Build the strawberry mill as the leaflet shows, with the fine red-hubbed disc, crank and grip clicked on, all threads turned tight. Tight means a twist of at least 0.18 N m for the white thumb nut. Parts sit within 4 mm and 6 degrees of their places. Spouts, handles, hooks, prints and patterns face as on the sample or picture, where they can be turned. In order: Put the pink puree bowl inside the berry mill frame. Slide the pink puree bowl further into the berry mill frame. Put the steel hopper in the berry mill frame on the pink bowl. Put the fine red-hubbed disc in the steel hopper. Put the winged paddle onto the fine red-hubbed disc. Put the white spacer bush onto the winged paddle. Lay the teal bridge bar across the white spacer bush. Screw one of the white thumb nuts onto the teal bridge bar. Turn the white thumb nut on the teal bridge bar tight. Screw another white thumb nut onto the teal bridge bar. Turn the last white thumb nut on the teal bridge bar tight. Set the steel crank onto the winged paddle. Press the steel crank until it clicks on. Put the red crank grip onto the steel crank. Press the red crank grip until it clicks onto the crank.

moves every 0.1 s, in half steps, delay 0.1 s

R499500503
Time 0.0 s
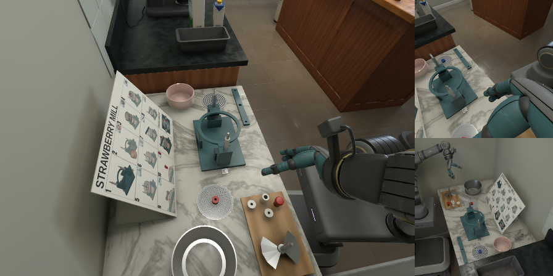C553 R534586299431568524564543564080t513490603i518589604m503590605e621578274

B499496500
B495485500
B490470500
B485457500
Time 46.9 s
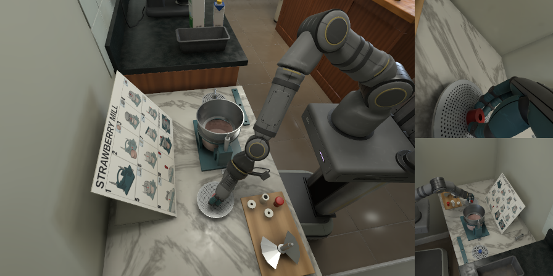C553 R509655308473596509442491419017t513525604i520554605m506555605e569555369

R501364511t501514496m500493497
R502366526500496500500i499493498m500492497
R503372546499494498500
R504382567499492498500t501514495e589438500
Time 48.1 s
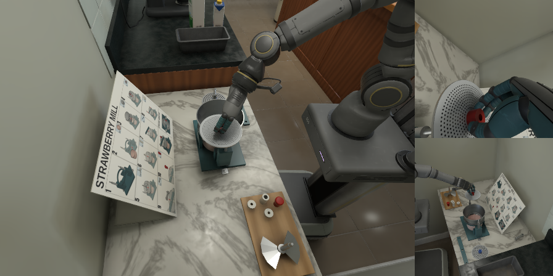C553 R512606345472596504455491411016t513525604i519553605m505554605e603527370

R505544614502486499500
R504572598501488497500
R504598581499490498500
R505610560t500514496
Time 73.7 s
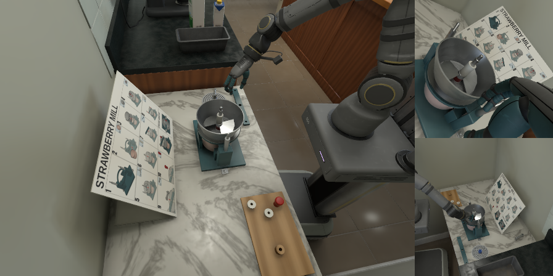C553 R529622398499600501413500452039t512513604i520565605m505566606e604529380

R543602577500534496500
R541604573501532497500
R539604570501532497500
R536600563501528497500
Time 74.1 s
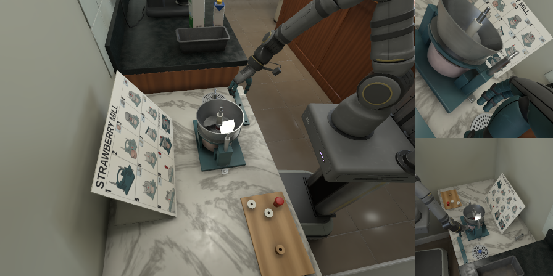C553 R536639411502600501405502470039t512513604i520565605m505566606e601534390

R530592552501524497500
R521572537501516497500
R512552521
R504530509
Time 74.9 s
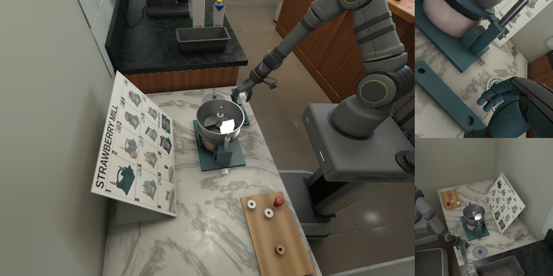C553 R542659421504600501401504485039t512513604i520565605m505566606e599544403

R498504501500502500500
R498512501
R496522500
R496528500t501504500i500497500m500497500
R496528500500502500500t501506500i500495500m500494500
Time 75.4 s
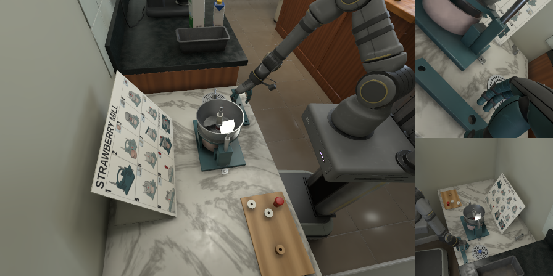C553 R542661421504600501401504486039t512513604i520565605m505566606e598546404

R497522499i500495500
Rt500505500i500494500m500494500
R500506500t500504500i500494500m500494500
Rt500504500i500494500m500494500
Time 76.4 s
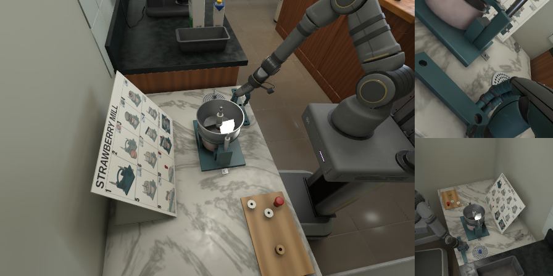C553 R542665421504600500401504487023t513521604i520557605m505557605e598549407

Rt501516496
hold
hold
R499492498
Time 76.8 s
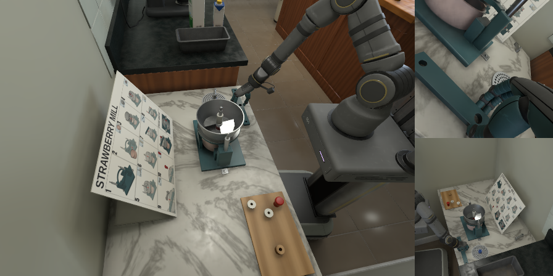C553 R542665421504600500401504487023t513521604i520556605m506557605e598549407

R499480498
R497452499
R497422499
R496394496
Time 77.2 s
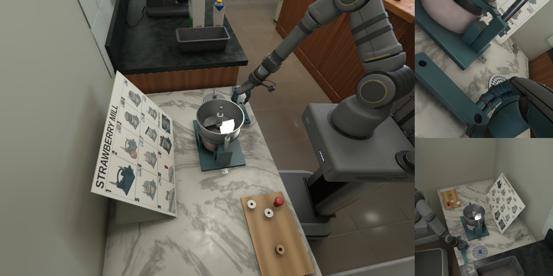C553 R541660421504600500401504487023t513521604i520556605m506557605e598547405

R493376486500498500500
R487370473
R479370462
R472374449
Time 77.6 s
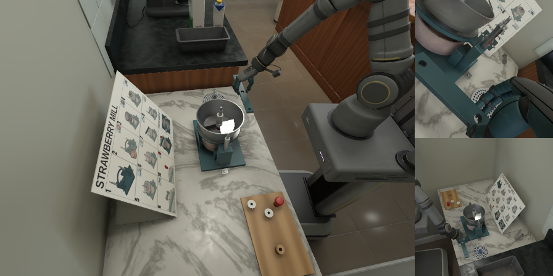C553 R540640419503600501401504486023t513521604i520556605m506557605e602535393

R465380439
R460390428
R454398420
R448414410
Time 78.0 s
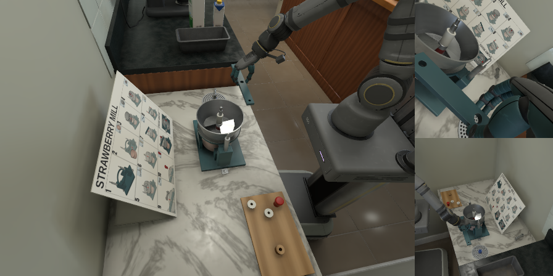C553 R534621408504600501401504486023t513521604i520556605m506557605e608527378

R442430402
R437454391
R434474385
R435490383
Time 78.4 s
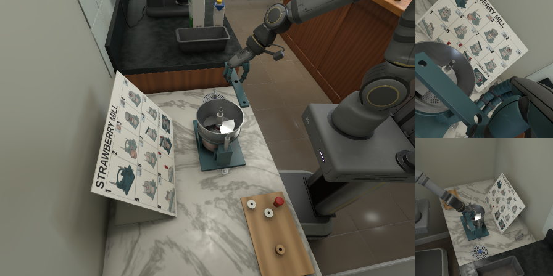C553 R525610392504600501401504486023t513521604i520556605m506557605e611525370

R437498386
R445506402501498502500
R455512422t502516496
R471518452
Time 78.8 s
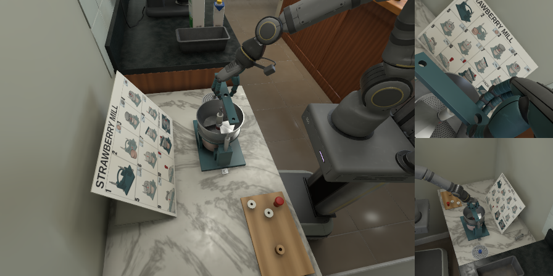C553 R514610372504600502401504485023t513521604i520556605m506557605e606526368

R486516476
R496512493
hold
hold
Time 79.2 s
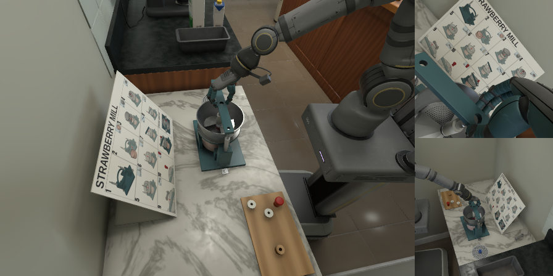C553 R512613369503600502401504485023t513521604i520556605m506557605e604526368

hold
hold
R498502501496500497500
R499508503496498496500
R499516503
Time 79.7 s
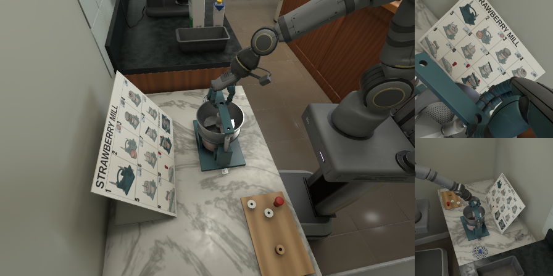C553 R512613369504600501401504485023t513521604i520556605m506557605e604527368

R501524502
R500526500
R500522500
R500514500
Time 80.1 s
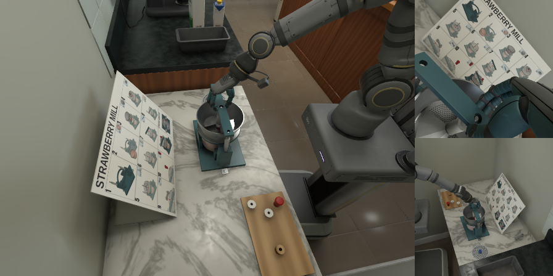C553 R513617369505600500401505484023t513521604i520556605m506557605e602527369

hold
hold
hold
R501504502
R499510503
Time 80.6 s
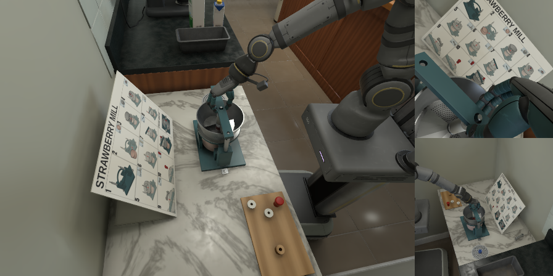C553 R513619369505600500401505484023t513521604i520556605m506557605e601528369

R498518501
R498522501
R500522500
R501518502t501512497i499494498m499494498
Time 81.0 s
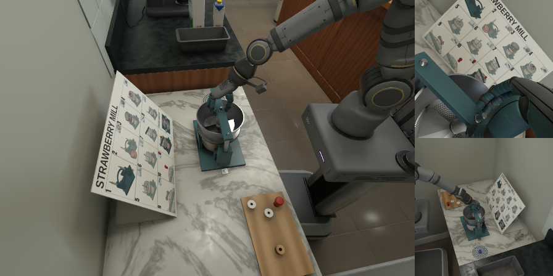C553 R512622369505600500401505484023t513521604i520556605m506557605e600529370

Rt500504499i500498499m500498499
R500504500500502500500t500499500i500501500m500501500
Rt500499500i500501500
Rt500499500i500502500m500502500
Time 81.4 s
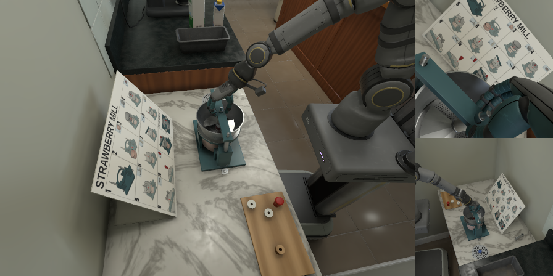C553 R513623369505600500401505485026t513519604i520558605m505558605e599529370

Rt500498500i500503500m500503500
Rt500495500i500506500m500506500
Rt500495500i500506500
Rt500497500m500504500
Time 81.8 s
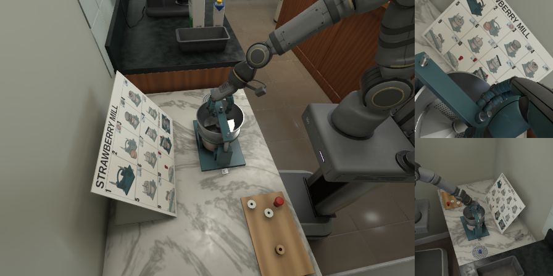C553 R513623369505600500401505485033t513516604i520562605m505562605e599529370

hold
R501494497500498500500
R505482488500494500500
R512464470500488500500
R520444445500482500500
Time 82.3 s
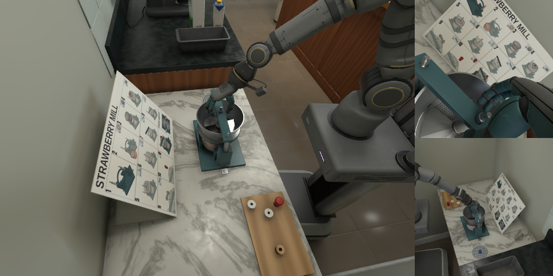C553 R513623368505600500401505484038t513514604i520565605m505565605e599529370

R530436420499474503500
R538442401499466503500
R543460389499460503500
R546480381499458503500
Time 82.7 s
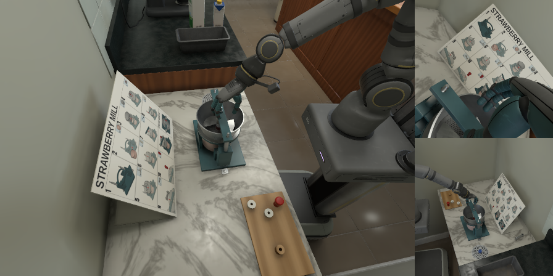C553 R518612354504600500405504468038t513514604i520565605m505565605e609525365

R546504381498458501500
R544528382498458501500
R541552390498460501500
R540574397498464501500
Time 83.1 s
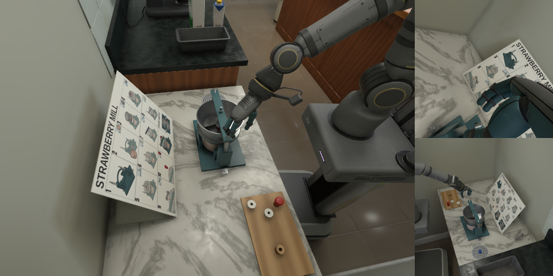C553 R525612337503600501414503449038t513514604i520565605m505565605e611524363

R537590408499468503500
R533602414499470503500
R531608422498472501500
R529612428498474501500
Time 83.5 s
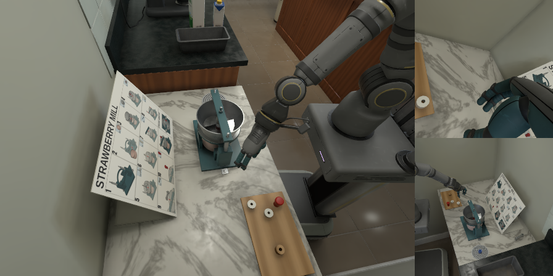C553 R531626320501600501426502433038t513514604i520565605m505565605e602527364

R527610433498476501500
R522608437498478501500
R519594448498482501500
R514574462498486501500
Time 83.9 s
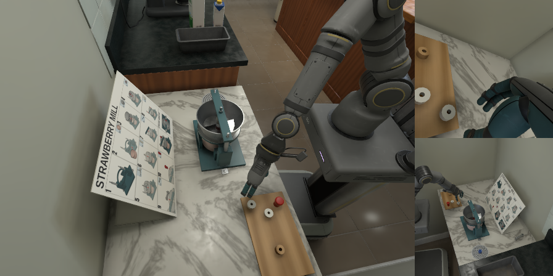C553 R536647308501600501438501422038t513514604i520565605m505565605e579542370

R510548475
R505524488498496501500
hold
hold
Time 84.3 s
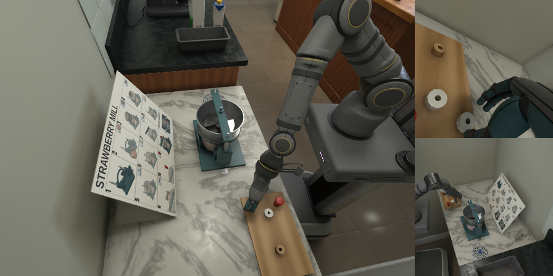C553 R538655303501600500442501419038t513514604i520565605m505565605e574548371

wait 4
R499498503
hold
hold
R501506502
R500512500
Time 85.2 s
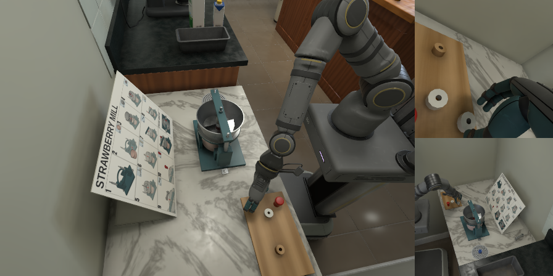C553 R538655303500600500442500419038t513514604i520565605m505565605e573549372

R500524500
R500532500501500502500t500504500i500497500m500497500
R501532502t500506500i500495500m500495500
R499524503m500495500
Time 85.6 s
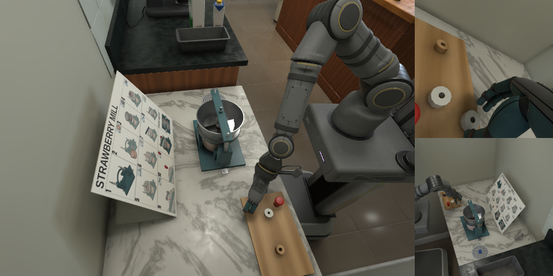C553 R538660303500600500442500419035t513516604i520564605m505563605e571554373

Rt500505500i500495500m500495500
R500506500t500504500i500495500m500495500
Rt500504500i500495500m500495500
R500500500t499501500i500495500m500495500
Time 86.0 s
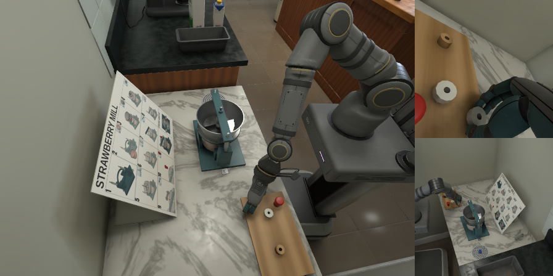C553 R538662303499600500442500419023t513521605i521558605m505557605e569555373

Rt500502500i499499500m500499500
Rt500508498i499498499m500498499
Rt501513497i499497499m500497498
Ri499495499m500495498
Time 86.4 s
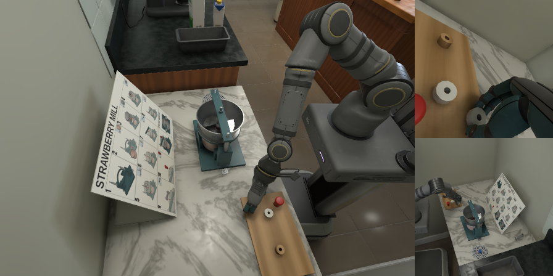C553 R538662303500600500442500419022t513521605i520556605m505556606e569555373

R499496503t501512497i499493499m500494498
R499488503i499493498
R495470512
R489446523
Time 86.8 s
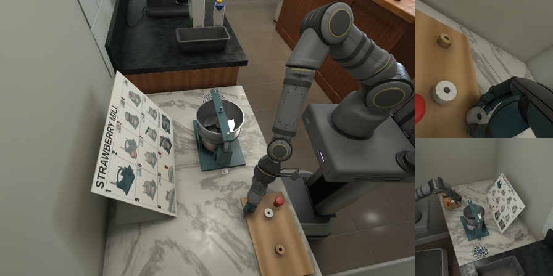C553 R538662303500600500442500419020t513523604i520556606m506556605e570555373

R479424539
R473406554
R469396563
R465392569
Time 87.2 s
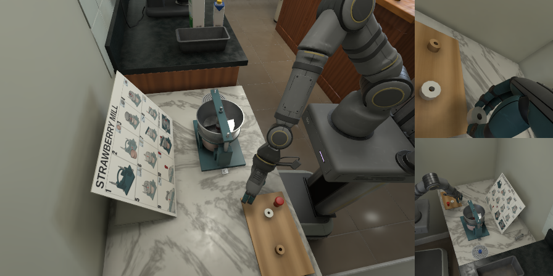C553 R534649310499600500442500419020t513523604i520556605m506555605e581541373

R462392572
R461392573e579446479
R461396578e568458480
R458400581e555468486
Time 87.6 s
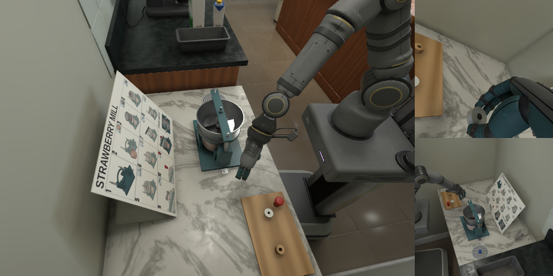C553 R528631322499600500442500419020t513523604i520556605m506555605e595531371

R457408584502500499500e538480496
R456418587t502512497m499494498
R460438580
R465464569
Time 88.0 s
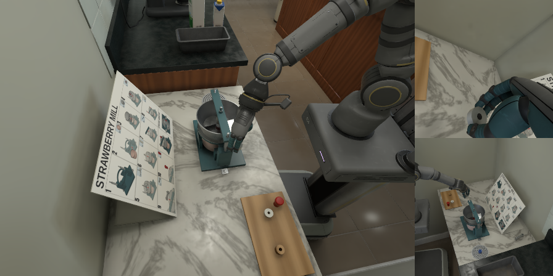C553 R522617334499600501442500419020t513523604i520556605m506555605e600528371

R475488548
R485504528
R493508513
hold
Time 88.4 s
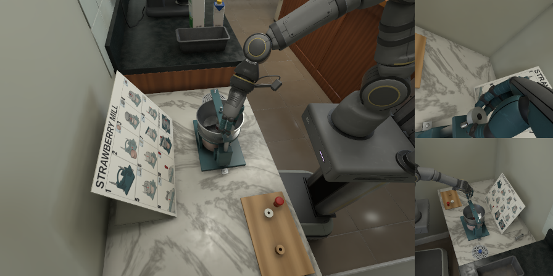C553 R517613343500600501442501419020t513523604i520556605m505555605e599529373

R500504500
hold
hold
hold
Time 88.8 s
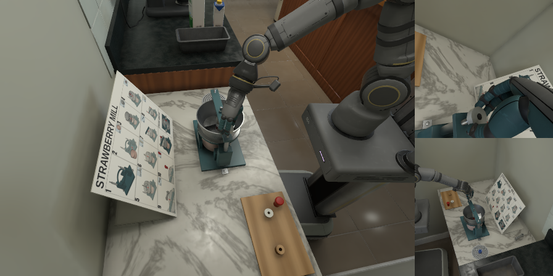C553 R517614343500600501442501419020t513523604i520556605m505555605e598529373

R498500501499500498500
R498502501
R500508500
R500514500499500498500
R500518500
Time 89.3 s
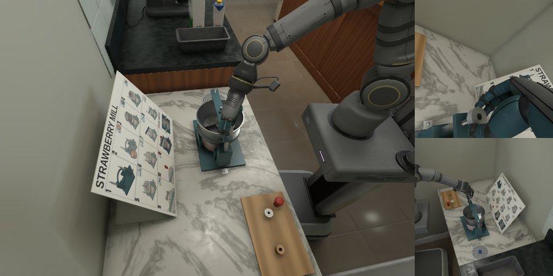C553 R517614343500600501442501419020t513523604i520556605m505555605e598530374

R498516501
R499512503
hold
hold
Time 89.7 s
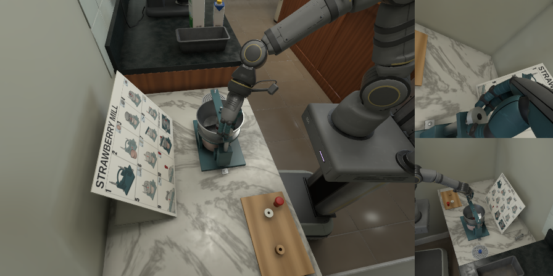C553 R517617343501600501442501419020t513523604i520556605m505555605e596531374

hold
R500502500t501515496i499493498m500494498
R500506500498500501500t501517495i499492498m500493498
R500510500t502518494m500493497
R501510502499504503500i499491498m500492497
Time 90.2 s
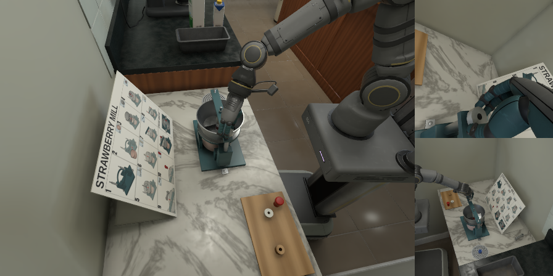C553 R517618343501600500442501419020t513523604i520556605m505555605e596531375

R501508502501524502500
R500504500501550502500
R500500500500574500500
R500502500500588500500
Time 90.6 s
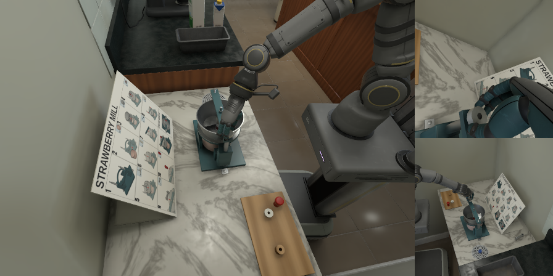C553 R517619343500600500429500430019t512523604i520556605m505555605e599529372

R500502500500592500500
R500500500500582500500
R500500500498572501500
R500500500498564501500
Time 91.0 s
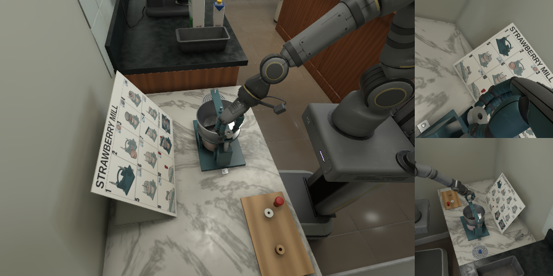C553 R517619343501600500406501467019t512524604i521556605m505555605e603526364

R501500497500564500500e514500444
R499500498502572499500
R500500500503582501500t505516495
R498500501504592503500
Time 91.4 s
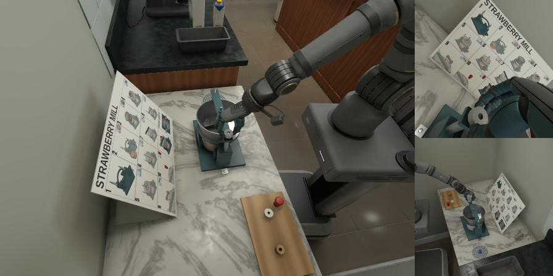C553 R517619343501600499400501504019t510524604i521556605m505556605e606526355

R498498501504606503500
R498498501503618501500
R497498499503628501500
R497500499503632501500
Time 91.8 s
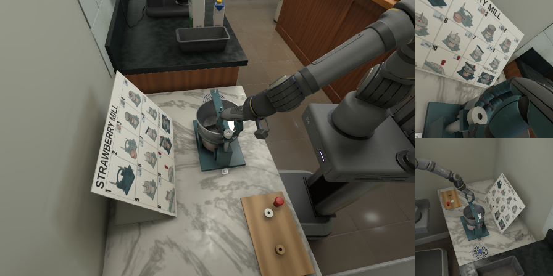C553 R517619343500600499424501565019t512524604i521556605m505555605e603531340

R497500499502634499500t506517495i498491497
R497500499502630499500t504512497i499494498m500495498
R499500498499614498500t501504499i500498499m500498499
R499500498499592498500t500499500i500501500m500501500
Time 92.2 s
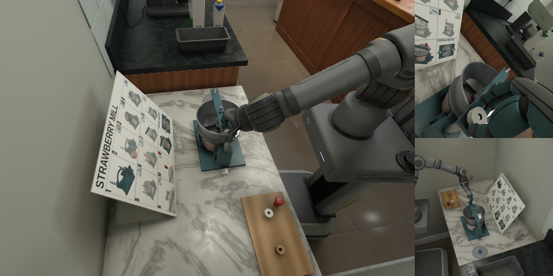C553 R517619343499600500489500599020t512523604i520556605m505555605e592542329

R498500501499558498500i500501500m500501500
R499500503502522499500t501498500i500502500m500501500
R500500504500480500500t501497500i500502500m500502500
R500498504500446500500t501494500i500505500m500505500
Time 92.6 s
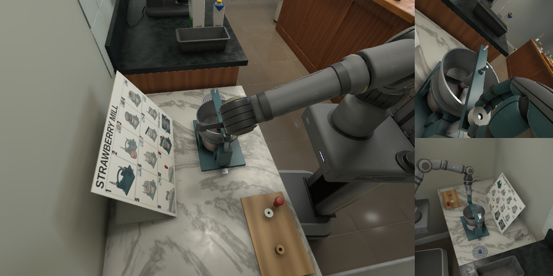C553 R517619343500600500520500598024t511521604i521558605m505558605e588546328

R499498503500412500500
R499498503500388500500t501497500
R500500500500374500500i499501500
R500500500500370500500
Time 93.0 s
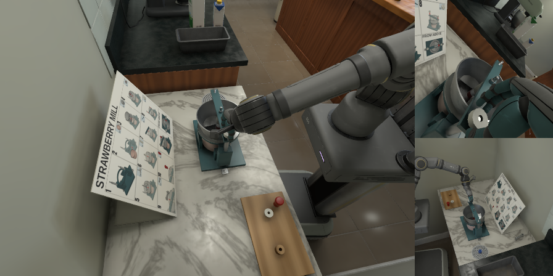C553 R517619343500600500479500598033t512516604i521562605m505562606e595539331

R499500498500368500500
R499500498500372500500
R502500499500384500500
R502500499500396500500
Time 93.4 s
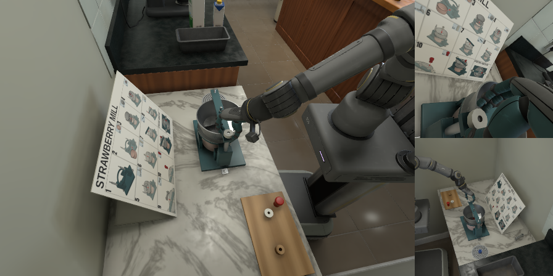C553 R517619343500600500418500557034t512516604i520563605m505563606e604530343

R500500500498408501500
R498498501498420501500
R497496504499430503500
R496496502501434502500e489500559
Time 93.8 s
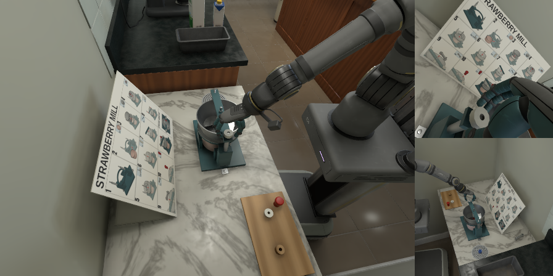C553 R517620343501600500400501504034t512516604i520563605m505563606e605526354

R496496502501434502500
R498498501500424500500
R498496501498412501500
R497496499496400502500
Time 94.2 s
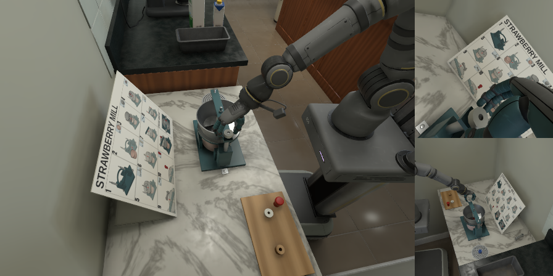C553 R517620343501600501408502461034t512516604i520563605m505563606e602527367

R496494497496386502500e447534569
R497496499496376502500
R498498501498370501500
R500500504500368500500
